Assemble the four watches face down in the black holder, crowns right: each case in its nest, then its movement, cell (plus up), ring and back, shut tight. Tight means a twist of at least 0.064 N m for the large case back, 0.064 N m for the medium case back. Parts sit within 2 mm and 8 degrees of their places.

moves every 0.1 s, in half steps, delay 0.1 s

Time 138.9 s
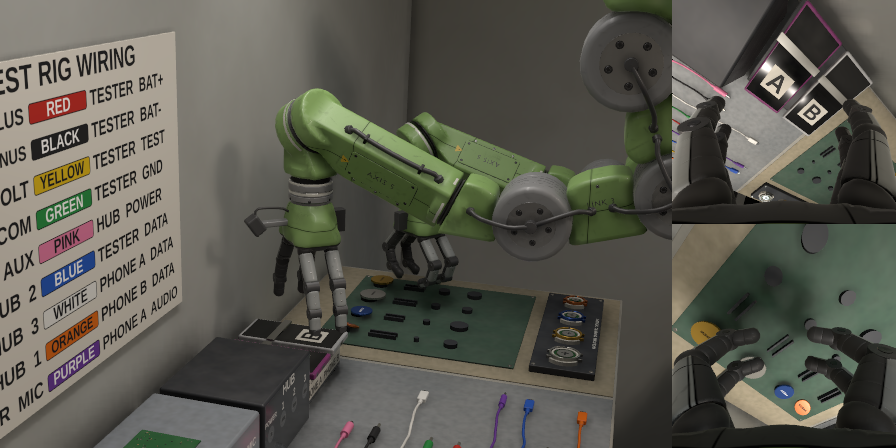C517 R535644638502600499559499419046t518469631i518531631m482531631r482469631e608597615 L490622553499600500465499594126t518574647i518426647m482426647r482574647e560583533

R417514502500448504500
R430516501500454504500
R449520501499460503500
R469518503499472503500
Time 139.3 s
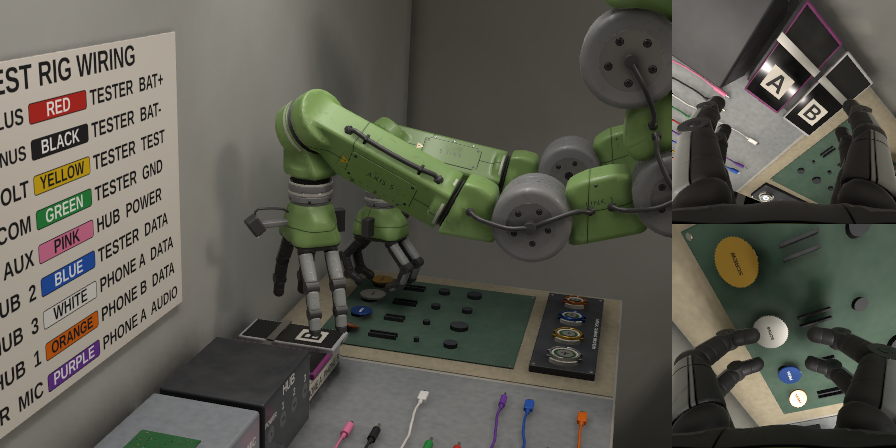C517 R518647637501600499586499448046t518469631i518531631m482531631r482469631e592587617 L490622553499600500465499594126t518574647i518426647m482426647r482574647e560584533

R483516503499484503500
R495512503
R498506504499498503500
hold
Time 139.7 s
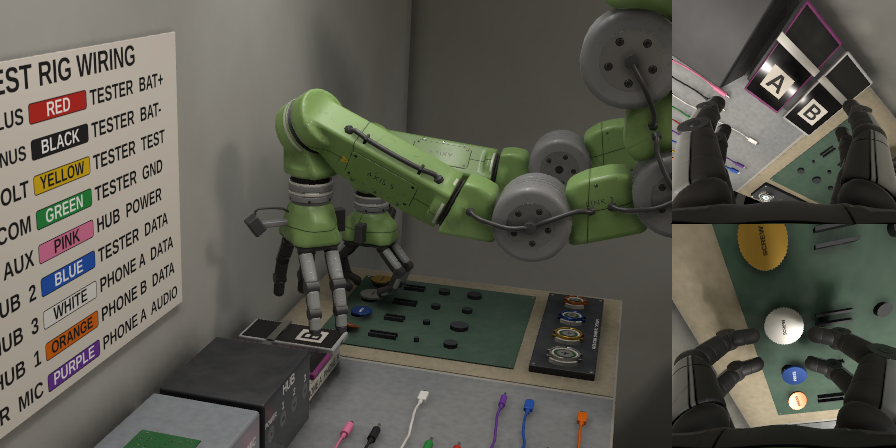C517 R516649637500600499589499455046t518469631i518531631m482531631r482469631e590586617 L490622553499600500465499594126t518574647i518426647m482426647r482574647e560584533

hold
R501512502502500499500e498514497
R501520502e498516497
R501520502e499510498
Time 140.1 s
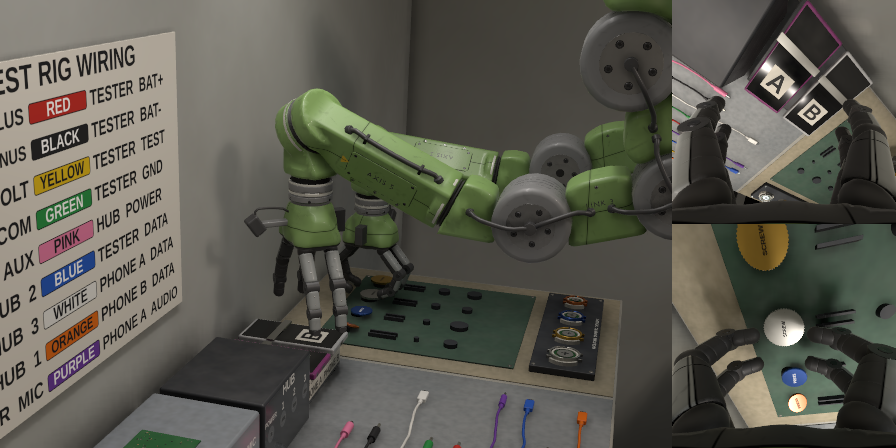C517 R516650637500600500589500455046t518469631i518531631m482531631r482469631e590587617 L490622553499600500465499594126t518574647i518426647m482426647r482574647e560584533

R498512504e499498498
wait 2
R501504502
hold
Rt500501500i500497500m500497500r500503500
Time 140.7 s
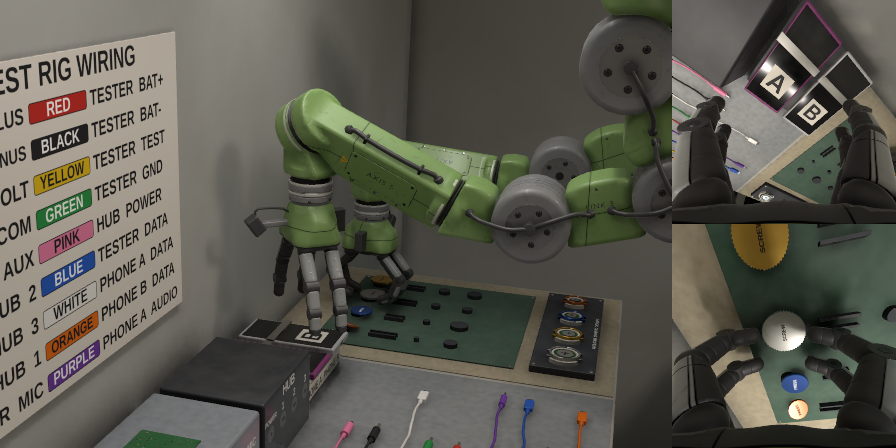C517 R516652637500600500589500455046t518469631i518531631m482531631r482469631e590588617 L490622553499600500465499594126t518574647i518426647m482426647r482574647e560584533

Rt500504500i500495500m500495500r500505500
hold
Rt500505500i500496500m500496500r500505500
Rt500502499i500497499m500498499r500502499
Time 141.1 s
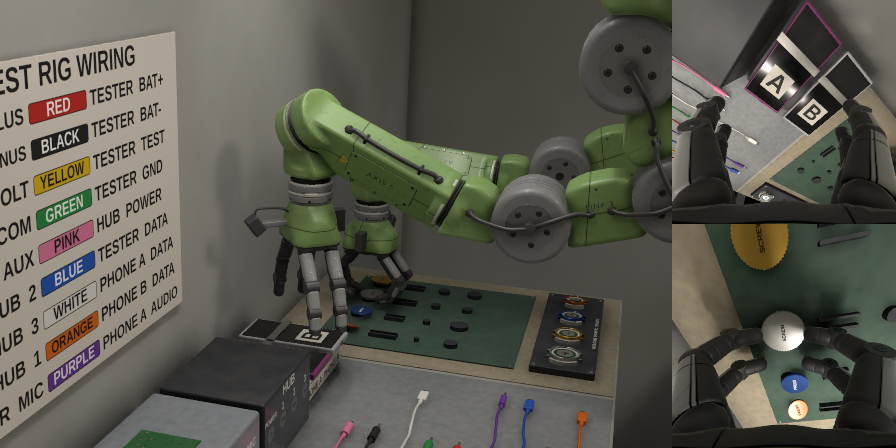C517 R516652637500600500589500455039t518472631i518527631m482526631r482474631e590588617 L490622553499600500465499594126t518574647i518426647m482426647r482574647e560584533

Rt500503499i500496499m500497499r500503499
Rt500504498i500495498m500497498
R499496503t500504499m500497499r500503499
R501488502
R510482494500494500500
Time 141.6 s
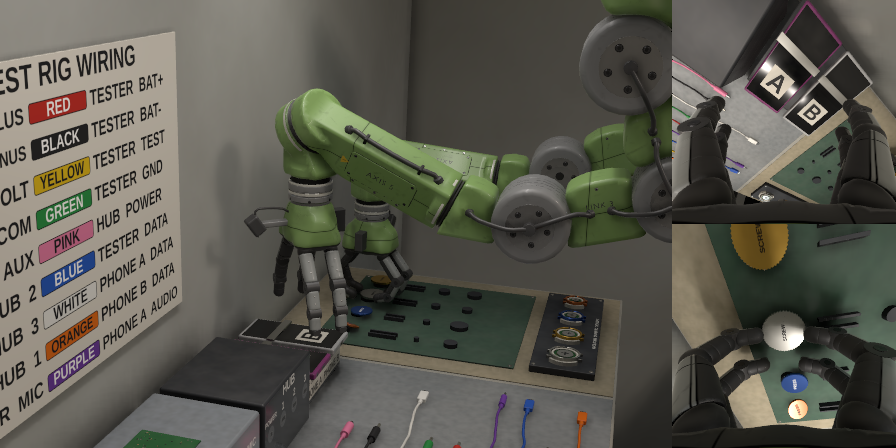C517 R516651637500600500589500455039t518473631i518527631m482523629r482477629e590588617 L490622553499600500465499594126t518574647i518426647m482426647r482574647e560584533

R522480482500484500500
R540482466500472500500
R556484454500462500500
R569488441499454498500
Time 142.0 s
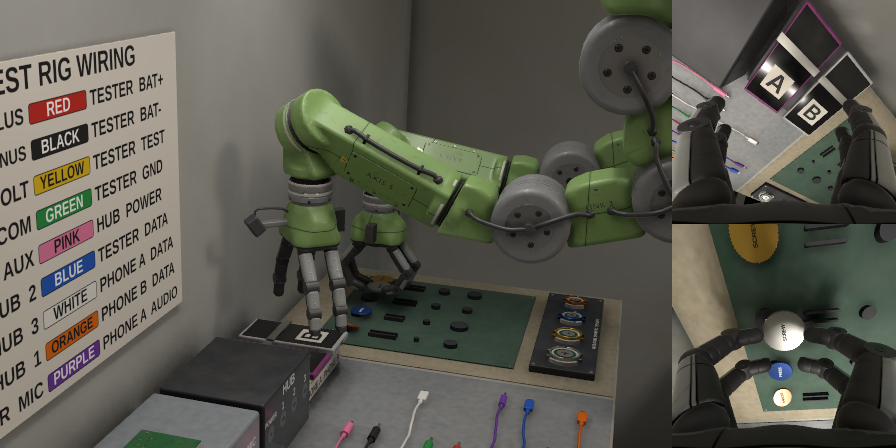C517 R522647632499600501595501469039t518473631i518527631m482522629r482478629e599592613 L490622553499600500465499594126t518574647i518426647m482426647r482574647e560584533

R577490434499450498500
R582494431499448498500
R584498431499448498500
R584500431499448498500
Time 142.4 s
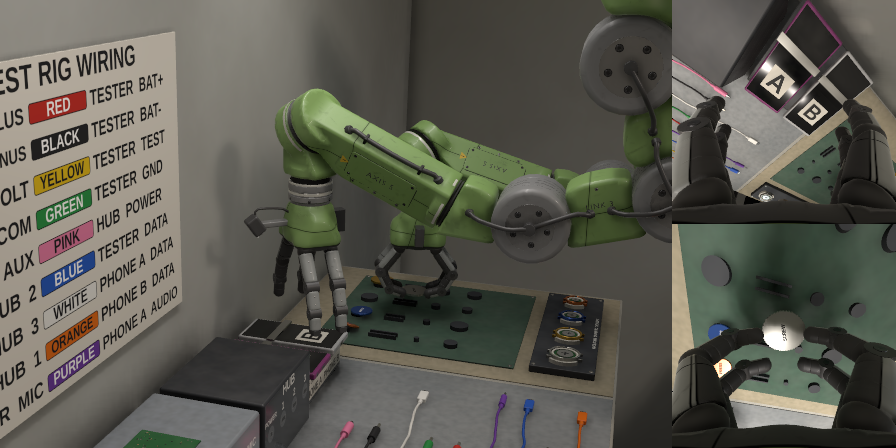C517 R539644617499600500600501504039t518473631i518527631m482522629r482478629e616597606 L490622553499600500465499594126t518574647i518426647m482426647r482574647e560584533

R583500430499448498500
R583502432500450496500
R583504432500448496500
R583506432499448498500
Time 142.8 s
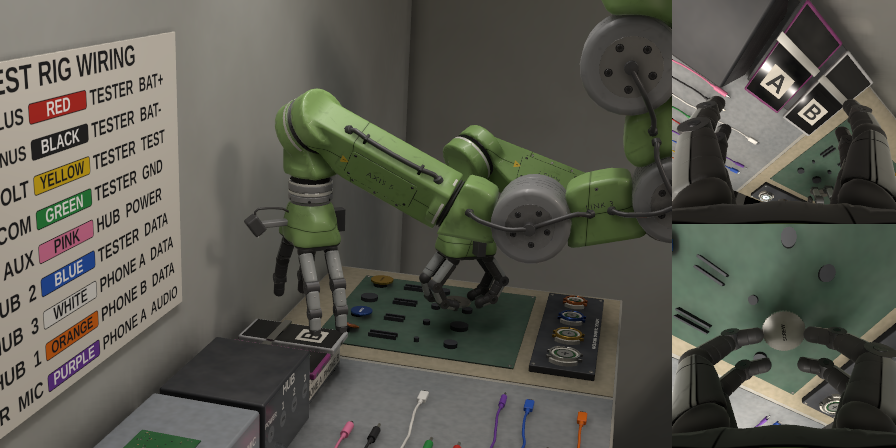C517 R556643603499600501592500540039t518473631i518527631m482522629r482478629e634598601 L490622553499600500465499594126t518574647i518426647m482426647r482574647e560584533

R582506435499448498500
R582508435499450498500
R580510436499448498500
R579512437499448498500
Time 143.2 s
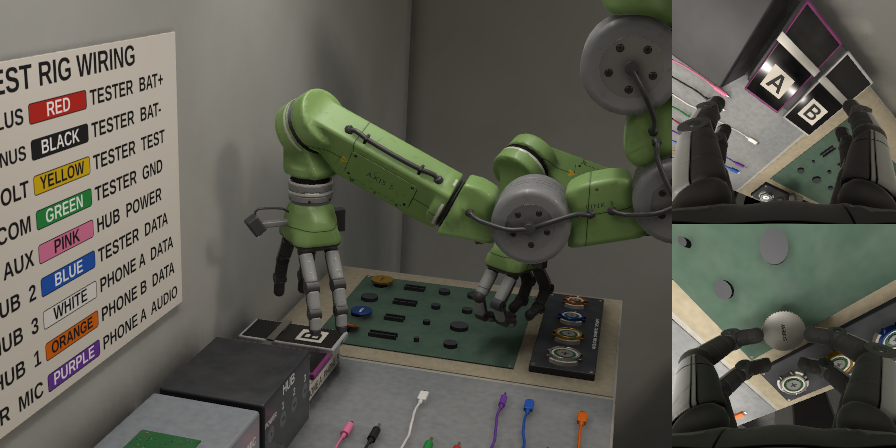C517 R574644588499600501571500571039t518473631i518527631m482522629r482478629e650598602 L490622553499600500465499594126t518574647i518426647m482426647r482574647e560584533

R575514442498450497500
R563516454498454497500
R549516465499460498500
R531516478497472499500
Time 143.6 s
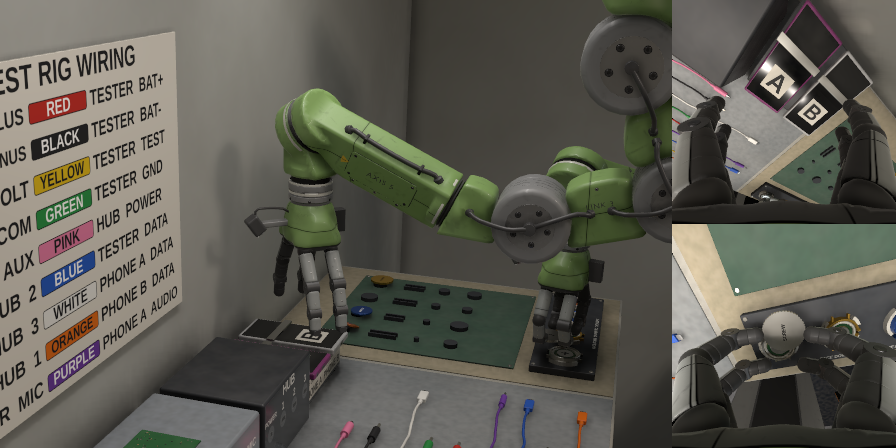C517 R588646577500600501542499591039t518473631i518527631m482522629r482478629e659598606 L490622553499600500465499594126t518574647i518426647m482426647r482574647e560584533

R517516489497484499500
R508512497
hold
hold
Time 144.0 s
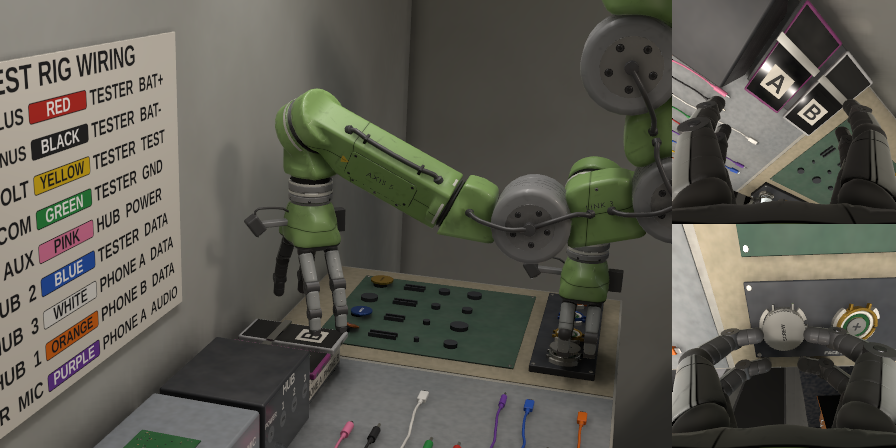C517 R591648574500600500532500595039t518473631i518527631m482522629r482478629e660598607 L490622553499600500465499594126t518574647i518426647m482426647r482574647e560584533

hold
R498504504
R498506504
R499506503
R499506503
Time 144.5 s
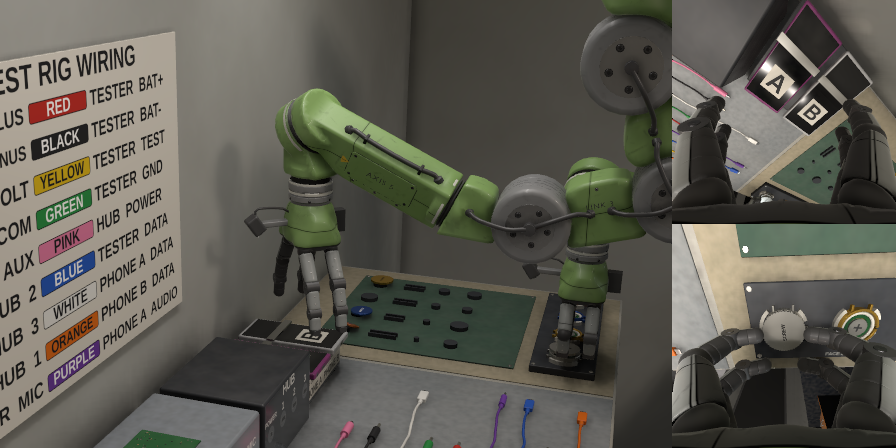C517 R591648574500600500532500595038t518473631i518527631m482522629r482478629e660598607 L490622553499600500465499594126t518574647i518426647m482426647r482574647e560584533

Rt500505498i500493498m500499500r500501500
hold
hold
hold
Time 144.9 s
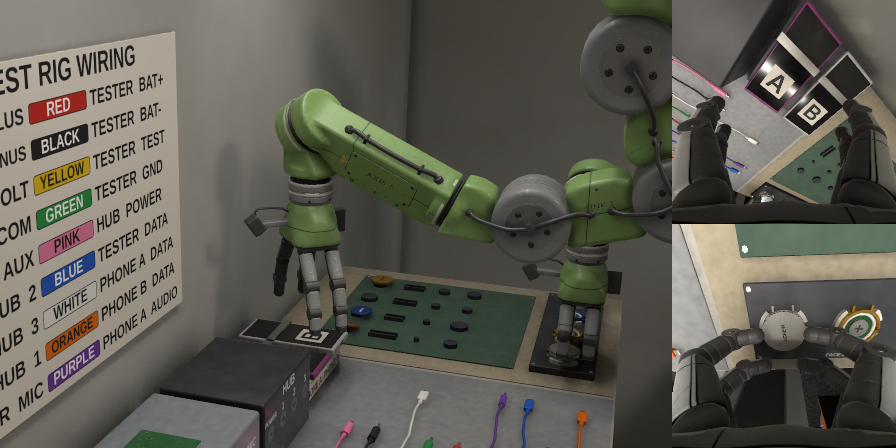C517 R591649574500600500532500595038t518473631i518528631m482521629r482479629e660598607 L490622553499600500465499594126t518574647i518426647m482426647r482574647e560584533

R501504502
R501504502500504500500
R499504498500526500500
R497504495500554500500
R493504493500582500500
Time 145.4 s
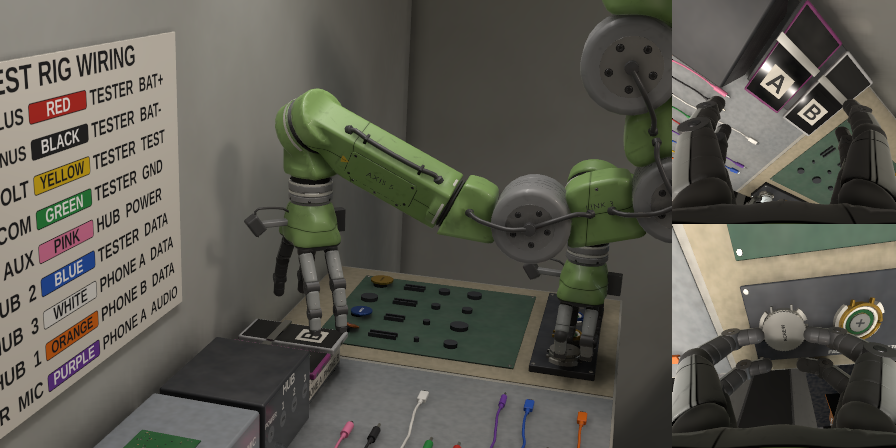C517 R591649574500600500550500587038t518473631i518528631m482521629r482479629e659599607 L490622553499600500465499594126t518574647i518426647m482426647r482574647e560584533

R490504492499600498500
R487504494500608500500t500504498i500494498
R485504495500608500500
R483504499498610501500
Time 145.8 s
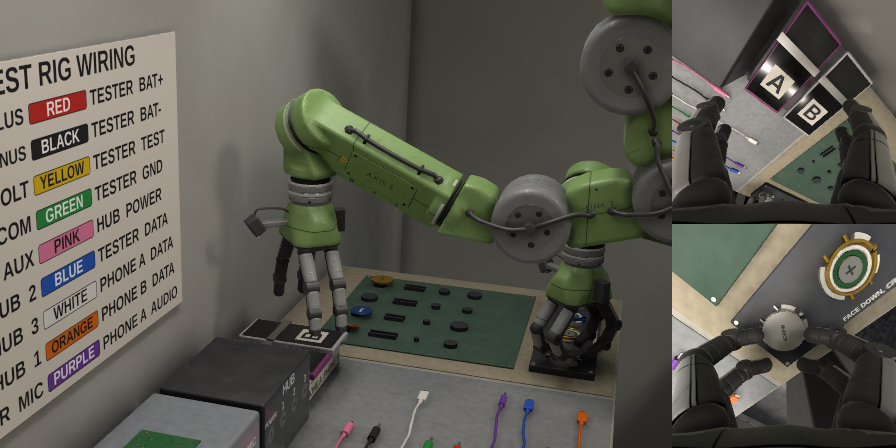C517 R588649572500600501596500529038t518473631i518527631m482521629r482479629e656603605 L490622553499600500465499594126t518574647i518426647m482426647r482574647e560584533

R482504502498610501500
R483504506500610500500t500504499i500494499
R485504509500608500500
R486504511500610500500i500495499m500501501r500499501
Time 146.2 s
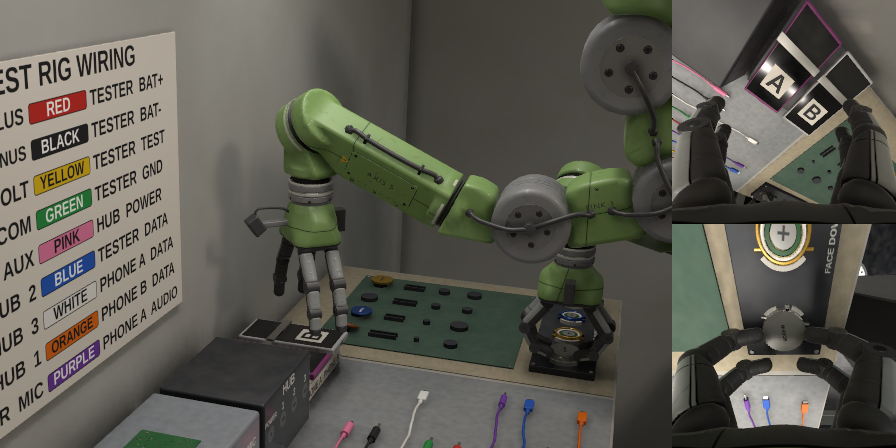C517 R585649572500600501587500451038t518473631i518527631m482521629r482479629e652607603 L490622553499600500465499594126t518574647i518426647m482426647r482574647e560584533

R488504515500610500500
R490504518500610500500
R493504519500610500500t500503499i500496499m500501500r500499500
R495504519500608500500r500498500e500508500
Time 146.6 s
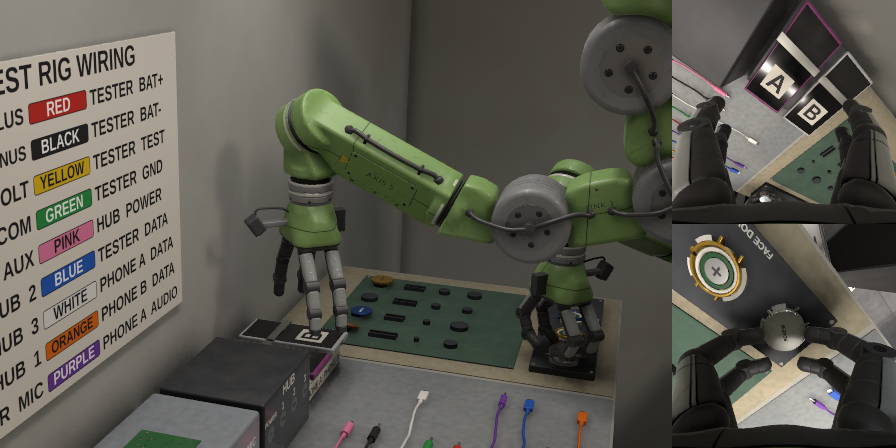C517 R583649575501600500535500406038t518473631i518528631m482522630r482478630e651609603 L490622553499600500465499594126t518574647i518426647m482426647r482574647e560584533

R500504519500608500500m500502500e506502501
R503504520501610502500m500501500r500499500e509498504
R507504519501610502500t500504499i500494499m500499500r500502500e511500503
R511504517500610500500m500498499r500502499e512500504
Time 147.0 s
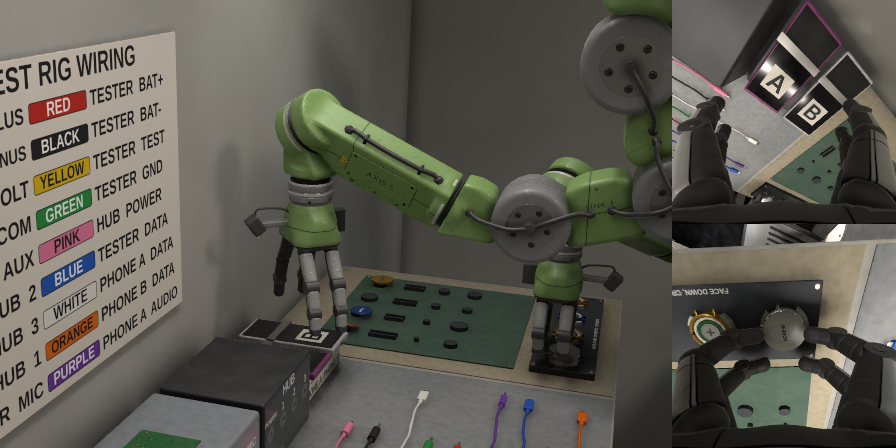C517 R583649578500600500449500414038t518473631i518528631m482523630r482477630e652610603 L490622553499600500465499594126t518574647i518426647m482426647r482574647e560584533

R512504516500610500500t500504498e514500503
R515504512500610500500e515500505
R515504509500610500500m500499500e515498505
R518504506500610500500
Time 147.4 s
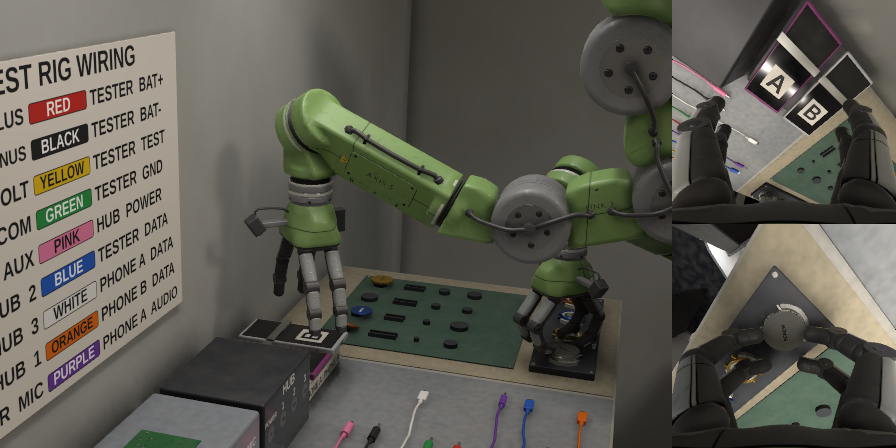C517 R586649580500600500405500468038t518473631i518528631m482522629r482478629e655610604 L490622553499600500465499594126t518574647i518426647m482426647r482574647e560584533

R518504503500606500500
R514504500500592500500
R509504499499572498500
R506504501499540498500
